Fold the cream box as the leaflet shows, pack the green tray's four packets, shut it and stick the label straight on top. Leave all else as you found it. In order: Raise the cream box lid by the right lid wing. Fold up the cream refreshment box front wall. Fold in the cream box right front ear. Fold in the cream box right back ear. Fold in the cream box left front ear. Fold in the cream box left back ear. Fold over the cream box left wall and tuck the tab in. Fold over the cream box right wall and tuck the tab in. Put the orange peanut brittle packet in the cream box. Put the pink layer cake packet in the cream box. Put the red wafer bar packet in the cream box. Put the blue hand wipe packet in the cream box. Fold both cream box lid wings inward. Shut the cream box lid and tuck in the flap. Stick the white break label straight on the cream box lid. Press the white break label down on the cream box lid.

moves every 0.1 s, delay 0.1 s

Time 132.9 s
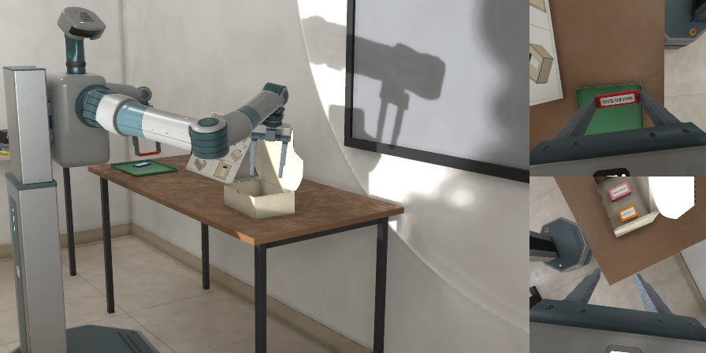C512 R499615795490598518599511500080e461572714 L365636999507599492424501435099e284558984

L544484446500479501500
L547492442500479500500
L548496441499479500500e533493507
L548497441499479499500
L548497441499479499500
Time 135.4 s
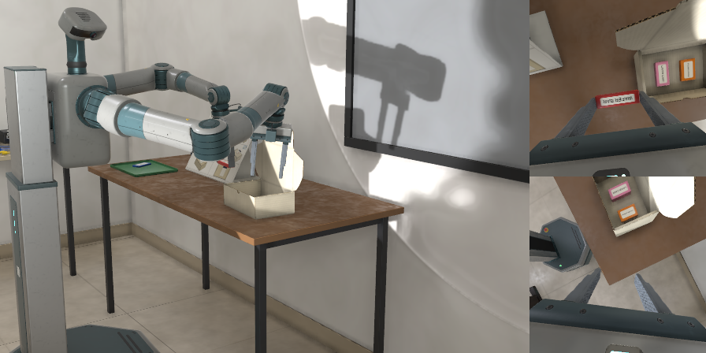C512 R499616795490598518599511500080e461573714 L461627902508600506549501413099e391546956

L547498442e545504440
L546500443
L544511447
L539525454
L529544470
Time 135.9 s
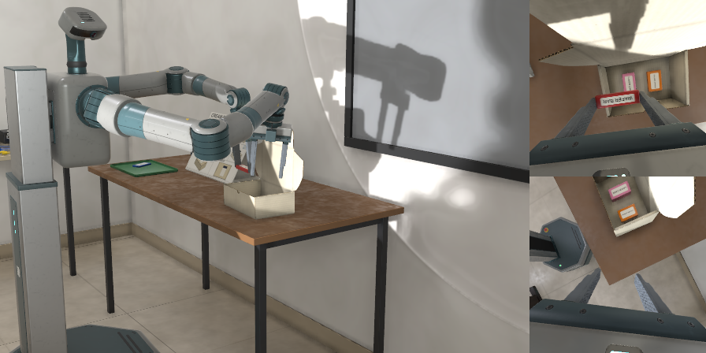C512 R499616795490598518599511500080e461572714 L480629879508600506549501413099e409548932

L517558485e512539474
L508559497e507538484
L502552501e503533491
L500539501e500525495
L498529500
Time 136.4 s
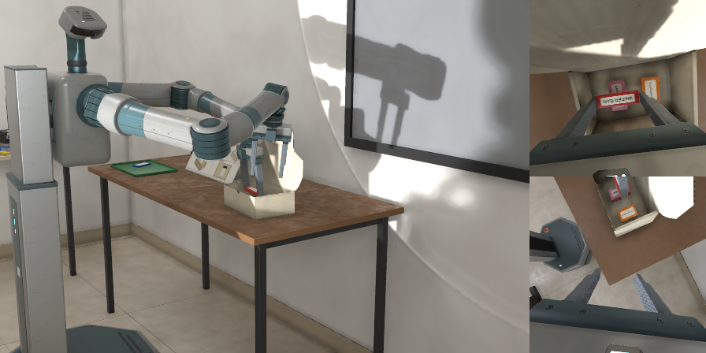C512 R499615795490598518599511500080e461572714 L487650873508600505549501413099e415561920

L499517501
L499508501500500500513
hold
hold
hold
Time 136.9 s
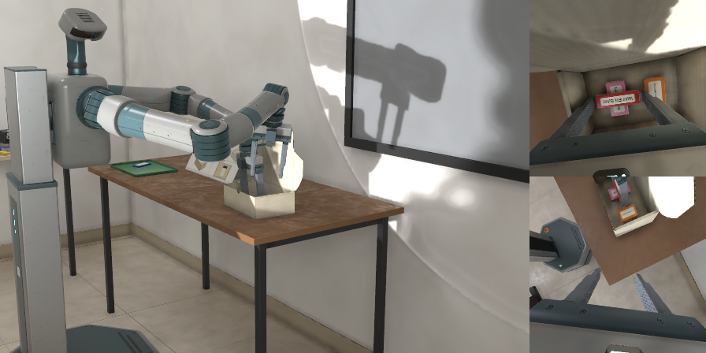C512 R499616795490598519599511500080e461573714 L487656873509599505549501413112e415566919

hold
hold
hold
hold
L498499502
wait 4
L497475499
L495451499
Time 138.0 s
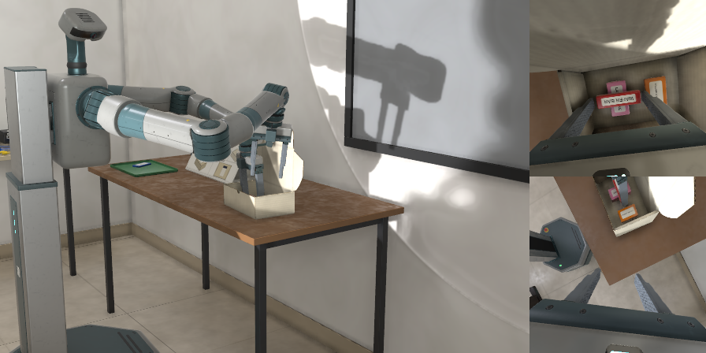C512 R499616795490598519599511500080e461573715 L487656874509599505549501413112e415566920

L493431500e496460510
L488429505e494455512
L479440520
L470457536
L461475550
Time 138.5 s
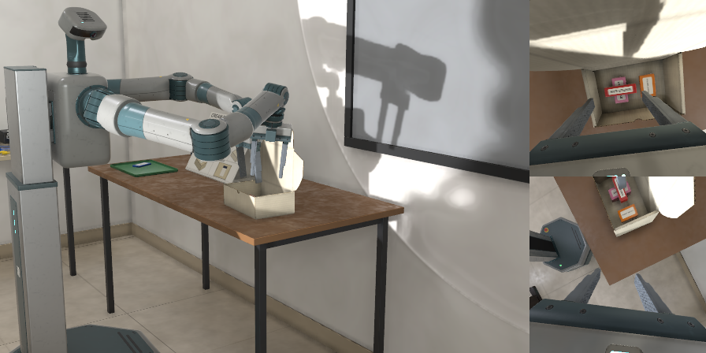C512 R499616795490598519599511500080e461573714 L484634875509599506549500413112e413552925

L457489558
L454498561500499500500e459496559
L454501562500498500500e456495556
L454502562500496501500
L453502562500495501500
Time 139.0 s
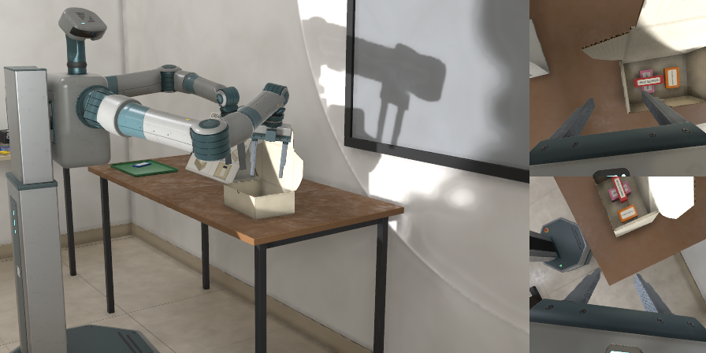C512 R499615795490598519599511500080e461573714 L468628897510599506550500413112e398547948

L454502562500495501500
L454502563500495501500e448502544
L454502563500495501500e444501542
L454502563500495501500e445501537
L454502562500495501500e442504535
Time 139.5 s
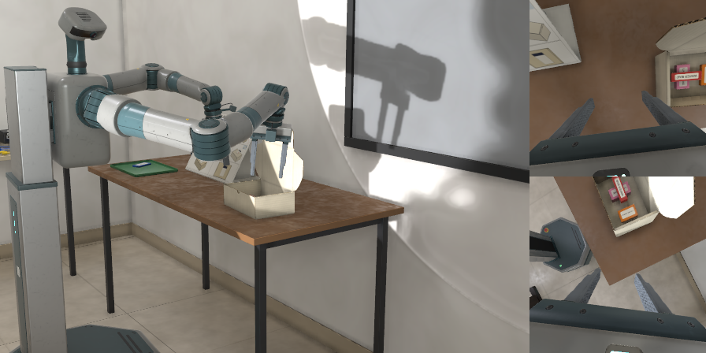C512 R499615795490598519599511500080e461573714 L450629922509599506555500417112e377547968

L454502562500494500493e441503531
L454502562500494500500e439503528
L454502562500494500491
L454502562500495501500
L454502562500495501494
